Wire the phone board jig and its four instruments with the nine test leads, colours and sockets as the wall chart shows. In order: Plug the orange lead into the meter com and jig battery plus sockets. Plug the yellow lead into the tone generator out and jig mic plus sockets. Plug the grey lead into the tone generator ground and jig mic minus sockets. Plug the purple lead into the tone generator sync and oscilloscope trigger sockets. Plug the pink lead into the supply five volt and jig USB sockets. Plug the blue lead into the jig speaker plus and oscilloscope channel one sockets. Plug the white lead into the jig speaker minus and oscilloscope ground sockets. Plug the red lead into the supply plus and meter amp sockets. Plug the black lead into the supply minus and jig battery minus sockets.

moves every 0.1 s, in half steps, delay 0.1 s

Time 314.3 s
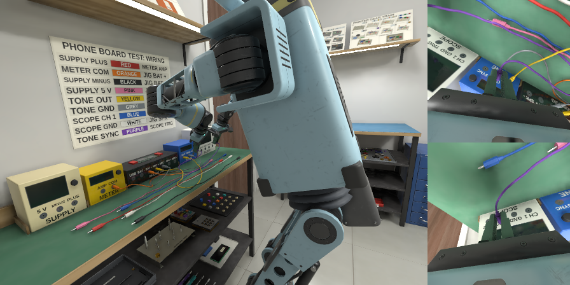C512 R498568553466590526438500421011e582482552 L472567516474586545456531416011e457500421

R494538516500486500500 L508538542503514498500
R491538508 L496540517502504499500
R494526502 L494528502
hold
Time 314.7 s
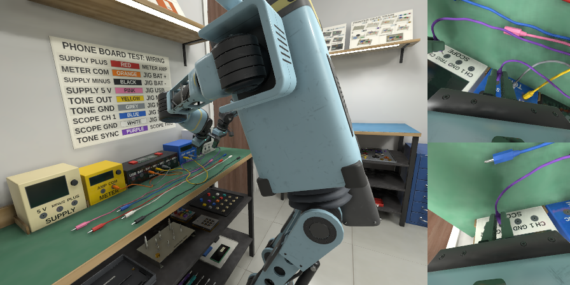C512 R497576556464590523446499416011e582487552 L474575523479585549449534421011e465506425

L499500498
hold
hold
hold
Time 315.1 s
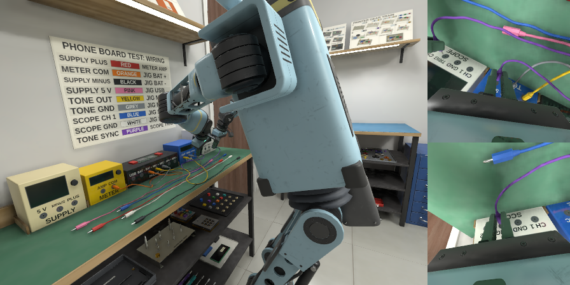C512 R497576556463590523446499416011e582487552 L474575523479585549449533421011e465506425

R499500503500498500500 L498502504
R496500505 L494504506
R493500507 L493502507
R488500508 L488500508
